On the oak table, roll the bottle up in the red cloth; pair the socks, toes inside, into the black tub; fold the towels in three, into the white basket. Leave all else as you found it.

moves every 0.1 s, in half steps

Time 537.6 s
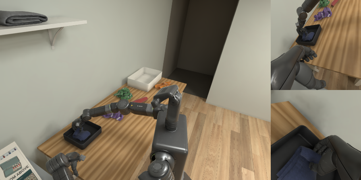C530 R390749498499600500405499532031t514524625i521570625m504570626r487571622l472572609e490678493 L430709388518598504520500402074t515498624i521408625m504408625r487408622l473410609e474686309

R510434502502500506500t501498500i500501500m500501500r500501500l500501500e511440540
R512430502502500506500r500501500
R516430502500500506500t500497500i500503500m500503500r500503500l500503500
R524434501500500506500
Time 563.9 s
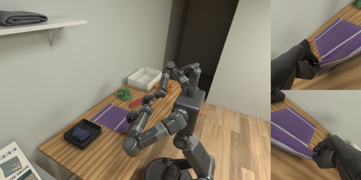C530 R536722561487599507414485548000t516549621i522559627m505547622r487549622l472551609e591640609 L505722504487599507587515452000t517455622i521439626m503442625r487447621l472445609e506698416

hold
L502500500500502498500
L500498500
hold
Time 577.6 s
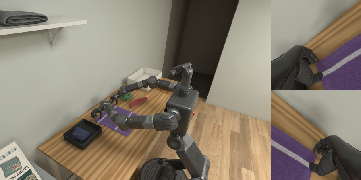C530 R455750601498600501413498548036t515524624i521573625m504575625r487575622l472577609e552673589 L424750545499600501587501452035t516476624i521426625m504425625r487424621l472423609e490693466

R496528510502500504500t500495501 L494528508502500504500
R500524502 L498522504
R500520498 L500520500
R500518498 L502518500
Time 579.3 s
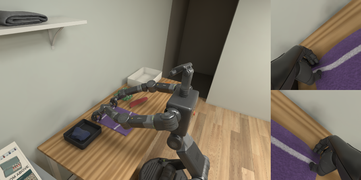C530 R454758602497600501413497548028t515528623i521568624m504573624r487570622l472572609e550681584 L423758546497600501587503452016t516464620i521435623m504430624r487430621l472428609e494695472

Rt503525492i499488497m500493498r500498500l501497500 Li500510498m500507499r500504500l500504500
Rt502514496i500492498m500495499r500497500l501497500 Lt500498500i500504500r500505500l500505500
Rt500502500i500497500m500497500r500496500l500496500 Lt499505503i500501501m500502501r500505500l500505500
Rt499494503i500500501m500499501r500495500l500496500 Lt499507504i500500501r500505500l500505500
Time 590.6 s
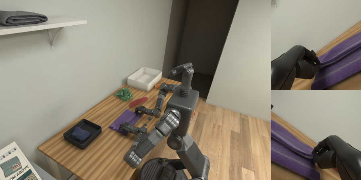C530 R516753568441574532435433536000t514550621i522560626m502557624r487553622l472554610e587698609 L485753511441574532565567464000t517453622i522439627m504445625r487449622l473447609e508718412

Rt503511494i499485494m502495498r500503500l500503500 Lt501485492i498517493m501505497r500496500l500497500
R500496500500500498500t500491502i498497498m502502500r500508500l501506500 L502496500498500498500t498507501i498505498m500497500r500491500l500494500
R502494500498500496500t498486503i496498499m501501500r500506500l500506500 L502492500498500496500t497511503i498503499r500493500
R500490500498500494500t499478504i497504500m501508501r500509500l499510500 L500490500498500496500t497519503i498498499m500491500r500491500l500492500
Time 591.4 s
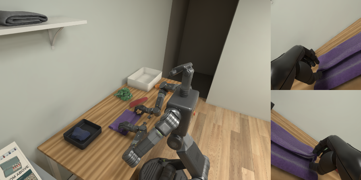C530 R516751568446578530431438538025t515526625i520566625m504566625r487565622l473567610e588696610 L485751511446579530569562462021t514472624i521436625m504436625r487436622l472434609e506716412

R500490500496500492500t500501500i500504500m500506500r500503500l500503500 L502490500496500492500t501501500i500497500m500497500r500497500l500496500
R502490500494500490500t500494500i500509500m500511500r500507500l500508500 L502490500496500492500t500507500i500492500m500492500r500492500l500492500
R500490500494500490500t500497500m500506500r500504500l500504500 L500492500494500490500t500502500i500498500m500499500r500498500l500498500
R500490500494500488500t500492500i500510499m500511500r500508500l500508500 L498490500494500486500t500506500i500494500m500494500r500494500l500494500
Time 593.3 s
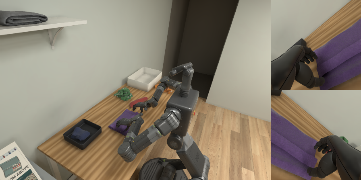C530 R517747568477597513416474547058t514510625i521583626m504583625r487584622l472586610e589683614 L486747511477597512585526453057t515489625i521417625m504417625r487416622l472414610e499709416

R484502502492500484500t501501500r500499500e486478500 L490502510492500484500
R476504505487500476500m500499500 L482504516487500476500
R476506505483500472500m500499500l500499500 L480506518485500472500t500499500m500501500r500501500l500501500
R478508506483500470500t500505500i500497500 L482508516483500470500
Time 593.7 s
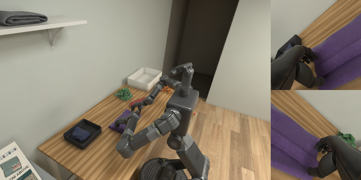C530 R513749568493600504413492548057t515511625i521583626m504583625r487583622l472585610e586679614 L483749513493600504587508452057t515489624i521417625m504417625r487417622l472415610e496706420

R482508504483500472500t500501500i500499500 L486508514485500472500
R490512502485500474500 L494512508485500474500
R494516500487500476500t500498500 L498516502487500476500
R500516498490500480500 L502518500490500480500
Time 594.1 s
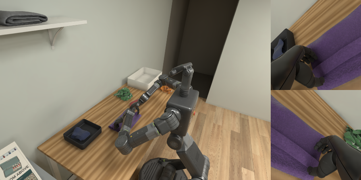C530 R512752569510599495413511548055t515512625i521582626m504583625r487583622l472585610e583677613 L482752515510599494587488452056t515489624i521417625m504418625r487417622l472415610e493705426

R504514498492500486500 L502514498492500486500
R510510496496500492500e496496500 L508508496496500492500
R516504492 L516502492
R522500490 L522500488
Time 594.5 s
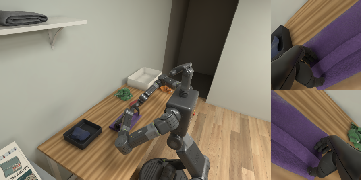C530 R514754567515599492414517548056t515512625i521582626m504583625r487583622l472585610e582676613 L484754514515598492586483453056t515489624i521417625m504418625r487417622l472415610e493705427

R524496487 L522498488
R520494490 L520494488e500494492
R516488492 L516486492m501500500
R514480494 L514478492
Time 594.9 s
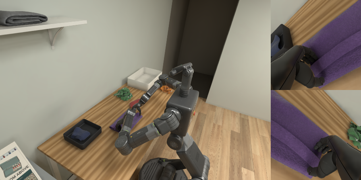C530 R517752566515599492414517548056t515512625i521582626m504583625r487583622l472585610e583676613 L487752512515599492586483453056t515489624i521417625m504418625r487417622l472415610e494705425

R514474492 L514474494
R516472490 L516474492
R518474490 L518476490
R522478490 L522480488m499500500
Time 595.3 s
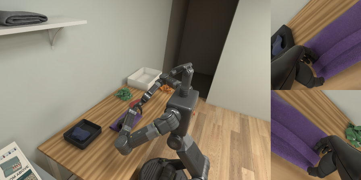C530 R520748564515599492414517548056t515512625i521582626m504583625r487583622l472585610e584674614 L490748510515599492586483452056t515489624i521417625m505418625r487417622l472415610e493703424

R526482487 L526482485
R532488481500500502500 L532486483
R536492479e508498504 L538490479500500502500
R539494477502500504500e506500502 L540494479502500504500
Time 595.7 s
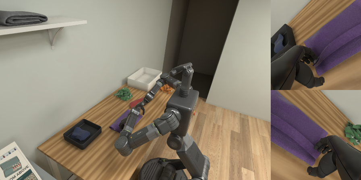C530 R526746561514599492414516548056t515512625i521582626m504583625r487583622l472585610e586674615 L496746507514599492586484453056t515489624i521417625m504418625r487417622l472415610e494703422

R538494481502500504500e506500502 L538496481502500506500
R526496485502500504500 L524496487502500504500
hold
L502498498
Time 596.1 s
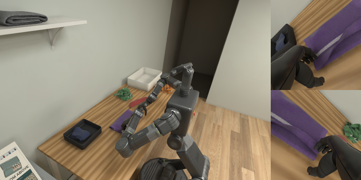C530 R530745559512599493413513548056t515512625i521582626m504583625r487583622l472585610e587674615 L500745505512599493587486452056t515489624i521417625m504418625r487417622l472415610e495704420

hold
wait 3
L502498500
hold
hold
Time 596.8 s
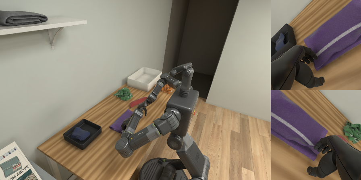C530 R530745559512599493413514548056t515512625i521582626m504583625r487583622l472585610e587674615 L500745505512599493587486452056t515489624i521417625m504418625r487417622l472415610e495704420

R490494506502500502500t500498500i500501500m500501500r500501500l500501500 L494496502500500502500
R478490512502500504500i500502500m500502500r500502500l500502500 L486496506502500504500t500501500m500499500r500499500l500499500
R466486519504500506500t500498500 L478494512504500506500
R464484519504500506500t500498500i500502500m500502500r500502500l500502500 L476496515504500508500i500499500
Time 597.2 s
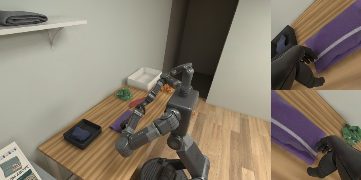C530 R525744561509599495413511548059t515510625i521584626m504584625r487585622l472587610e586674615 L497745507510599495587489452057t515489624i521417625m504417625r487417622l472414610e494704421

R466484517504500508500t500498500 L476496513504500510500
R474490515506500510500 L482498508506500510500
R486510508508500516500 L490508506508500514500
R496530502510500520500 L496522502510500518500
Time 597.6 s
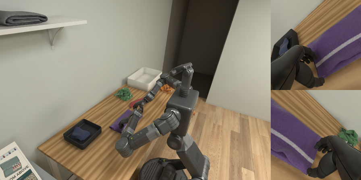C530 R520744564502600499413502549062t515509625i521585626m504585625r487586622l472588610e586674615 L493746509502600499588498452058t515489624i521417625m504417625r487416622l472414610e495704421

R504548498510500520500e500540494 L500536500510500520500
R504552498508500516500e498538492 L502538498508502516500
R504544498506500510500e498530494 L502534498506500510500
R506532496e500522496 L502528498
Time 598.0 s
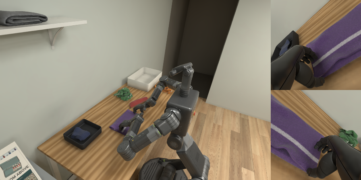C530 R520753564493600504413491548062t515509625i521585626m504585625r487586622l472588610e586681614 L493753509493600504587508452058t515489624i521417625m504417625r487416622l472414610e498708418

R508522496500500502500e500514498 L504522498
R510518496 L506518498
R510516494 L508516498
R512512494 L506512498e500500500
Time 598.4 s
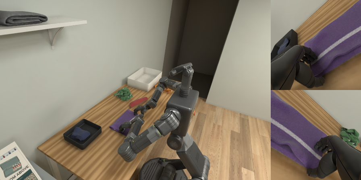C530 R522757563492600504413491548062t515509625i521585626m504586625r487586622l472588610e586683613 L494757508492600504587509452058t515489624i521416625m504416625r487416622l472414610e499710417

R512512494 L506510498
R510510496 L504510496
Ri499499500 Lm501501500
R506506498 L504506498i500502501
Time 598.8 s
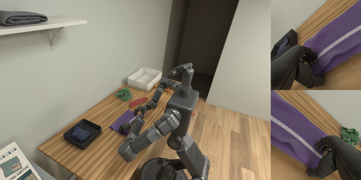C530 R523758562491599505413490548064t515509625i521587625m504587625r487586622l472588610e586685613 L494757508492600505587510452059t515489624i521415625m504415625r487416622l472414610e499710417

Rm500497501
Rt500504500m500499500r500496500l501496500
Rt501509500i500495500m500497500 Lm500502501
Rt501521498i500489500m500494500 L504506498t500499500i500499500m500500501r500503500l501503499
Rt502532493i500481498m500489499r500497500l500498499 Lt501490499i500504499m500503500r500504500l501504500
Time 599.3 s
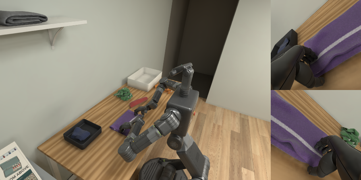C530 R523758562491599505413490548058t515514625i521586625m504587625r487583622l473584610e586685613 L494757508491600505587510452059t515490624i521416626m504415625r487416622l472415610e499710417

Rt502528493i500481498m500488499r500495500l500496500 Lt500498500i500501500m500502500r500501500l500500499
Rt501512497i500486498m500489499r500491500l500492500 Lt501494500i500503500m500503500r500502500l500501500
Rt500499501i500493500m500494500r500494500l500494500 Lt501486498i500509499m500507499r500504500l500503500
Rt499487503i500501500m500499500r500499500l500499500 Lt500501500i500504500m500505500r500501500l500501500
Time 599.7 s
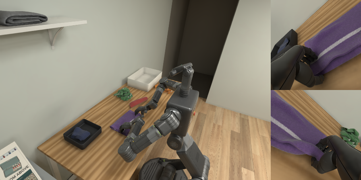C530 R523757562491599505413490548021t517538620i521572625m504576624r487575622l473577609e586685613 L494757508491599505587510452049t516481624i521417625m504416625r487420622l473418609e499710417

Rt498478504i500507501m500504501r500505500l500506500 Lt500494499i500505500m500503500r500503500l500503500
Rt498477503i500509500m500505501r500507500l500507500 Lt500490498i500508499m500505500r500504500l500504500
Rt499483502i500510501m501505501 Lt500489499i500507500m500504500r500504500
Rt500492501i500509501 Lt500496500i500505500
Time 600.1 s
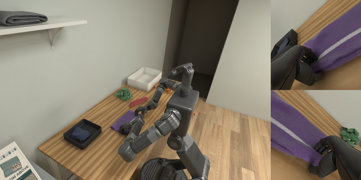C530 R523758562491600505413490548049t515515624i521578625m504579624r487581622l473583609e586685613 L494757508491599505587510452034t516471623i521423625m504421625r487424622l473422609e499710417

Rm501504501 Lt500502501i500503500m500503500r500503500l500503500
Ri500505500 Lt500503501r500504500l500504500
Rt500504500i501500500m500501501r500495500l500496500 Lt500503501r500503500l500502500
Rt500512499i500495500m500498501r500494500l500495500 Lt500506501i500501500r500499500l500499500
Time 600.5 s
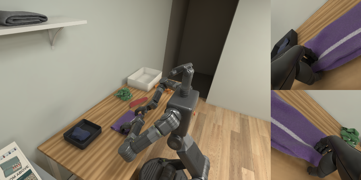C530 R523758562491600505413490548054t515513625i521582625m504581625r487581622l473582609e586685613 L494757508491600505587510452035t515473624i521423625m504422625r487428622l473426609e499710417

Rt500502500i500499500m500500501r500497500l500498500 Lt500509500i500500501m500501500r500495500l500495500
Rt501511498i500493499m500497500r500496500l500497500 Lt500509500i500499500r500494500l500494500
Rt500495500i500499500m500499501r500502500l500503500 Lm500500501l500496500
L502506498m500501501
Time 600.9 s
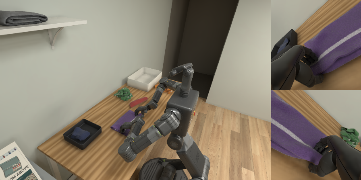C530 R523757562491599505413490548043t516522624i521579625m504579625r487577622l473579609e586685613 L494757508492600505587510452045t515482624i521423625m504422625r487423622l472420609e499710417

Rt500498500i500499500m500501500r500499500l500499500 Lt500498500i500501500m500499501r500503500l500503500
Rt500507500i500497500m500499500r500496500l500495500 Lt500490499i500505500m500502500r500505500l500505500
Rt501514498i500494499m500497499 Lt501481497i500509499m500504499
Rt501518497i500491499m500496500 Lt502476495i500513498m500506499
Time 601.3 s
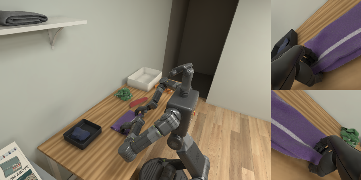C530 R523757562491599505413490548043t515521624i521579625m504579625r487576622l473577609e586685613 L494757508492600505587510452040t515478624i521423625m504422625r487426622l472424609e499710417

Rt502523493i500486498m500493499r500498500l500498500 Lt502475492i500517497m500509499r500502500l500503500
Rt501514496i500489499r500497500l500498500 Lt501487496i500513498r500504500l500504500
Rt500509498i500490499m500493500r500496500l500496500 Lt500496499i500509499r500505500l500505500
Rt499500501i500494499r500495500l500496500 Lt499502501i500506499m500504500r500505500l500505500
